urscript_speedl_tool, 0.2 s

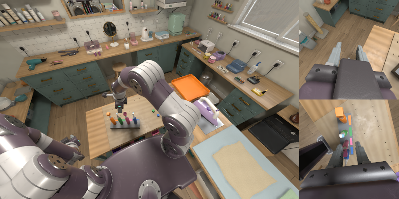R -208 611 362, -20 98 -1, -12 -2 99, 36. L -509 650 158, -68 57 47, 67 22 71, 44. Base. Camera 866, 0 81 59, 100 0 0

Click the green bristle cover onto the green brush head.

speedl(in_tool([-0.245, 0.074, -0.032, 0.04, -0.15, -0.54]), a=5) # right
rq_move(157) # right
speedl(in_tool([0.000, 0.001, -0.002, 0.00, 0.00, 0.00]), a=5) # left
rq_move(136) # left
set_base([0.000, 0.000, 0.00])
